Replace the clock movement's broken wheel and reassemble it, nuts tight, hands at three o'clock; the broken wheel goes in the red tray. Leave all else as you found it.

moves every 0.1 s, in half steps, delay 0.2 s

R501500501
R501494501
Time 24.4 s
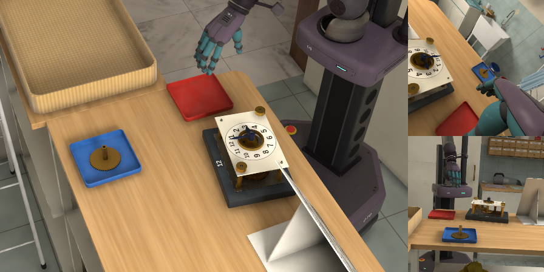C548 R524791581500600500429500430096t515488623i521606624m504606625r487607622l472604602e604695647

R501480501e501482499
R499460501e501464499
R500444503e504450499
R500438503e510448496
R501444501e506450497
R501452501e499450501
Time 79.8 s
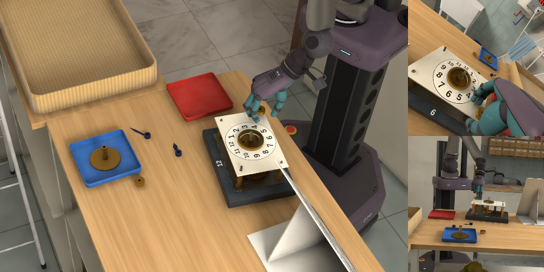C548 R548810552500600500404500474033t515523624i524570625m506571625r490540566l479539560e581689616

R484498551t497501500m500501500
R509500551
R539498543t495506500
R550500509
R535498470t500501500
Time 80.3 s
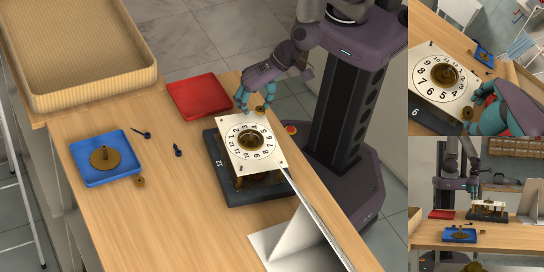C548 R546810561500600500404500474035t515521624i524571625m506572625r490540566l479539560e585686621

R523500442
R522500435t501499500i501496499
R489500453t501499500i500494499m500499500
R454498478i500498500m501494499e470514493
R451498511
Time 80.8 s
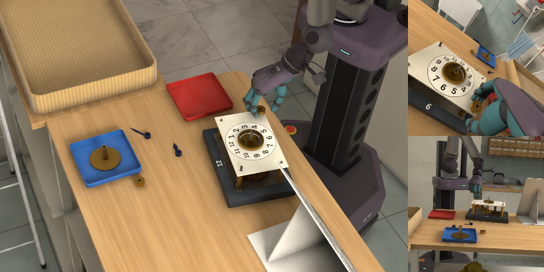C548 R552810554499600500403499474036t514523625i524572625m506576626r490540566l479539560e583688616

R469498534i500501500m500499500
R484498545
R479498547m500501500
R479500536t495503499
Rt494507499
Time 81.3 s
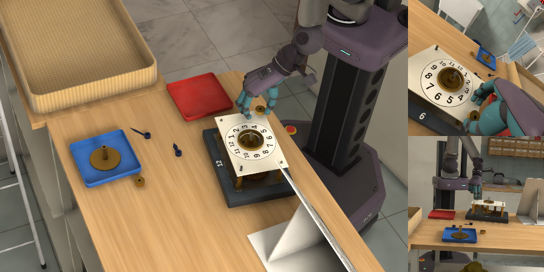C548 R545810557500600500404500473039t519517625i524571625m506571625r490540566l479539560e582687619

Rt496508499
Rt499505499
R500498503
R506498506t501502500
R530498518
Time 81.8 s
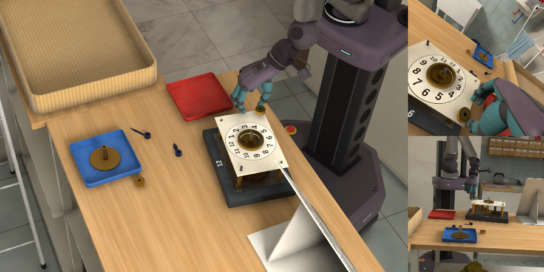C548 R543810560500600500404500474033t513524624i524571625m507572625r490540566l479539560e582687620

R554498528t502500500
R554498505t502498500
R535498470t501497500
R522500443
R520500436i500495499
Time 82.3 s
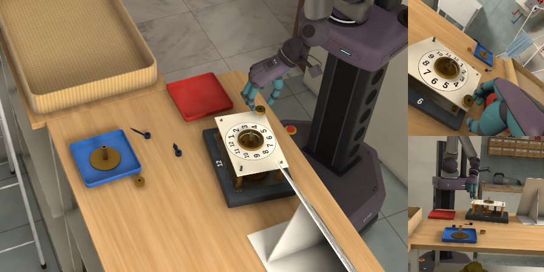C548 R551810559499600500403499474036t515523624i524577626m507572625r490540566l479539560e586686621

R490500453i500494500
R454500475i500498500m500494499
R449498509
R469498534i500501500m500499500
R484498548e505490527
